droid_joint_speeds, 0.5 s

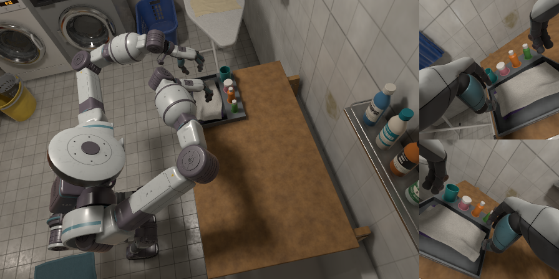R joints 154 -9 -87 98 -112 99 -76, 617 350 166, 13 -1 -99, 99 0 13, 45, tips 21 25 153, 30 91 155, 6 91 155. L joints 131 101 -67 120 86 -67 21, 614 549 166, 11 1 -99, -99 1 -11, 45, tips 22 -25 153, 30 -91 155, 6 -91 155. Torso joints 157. Base. Camera 634 -537 1268, -1 51 -86, 98 -18 -12

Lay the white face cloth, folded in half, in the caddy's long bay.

[0.00, 0.00, 0.02, -0.02, 0.02, 0.00, -0.02, 0.62, 0.000, 0.000, 0.000, 0.000, 0.000, 0.000, 0.000, 0.000, 0.000, 0.00, -0.02, 0.02, -0.02, 0.01, -0.04, 0.00, 0.61, 0.000, 0.000, 0.000, 0.000, 0.000, 0.000, 0.000, 0.000, 0.000, 0.000, 0.000, 0.000, 0.000]
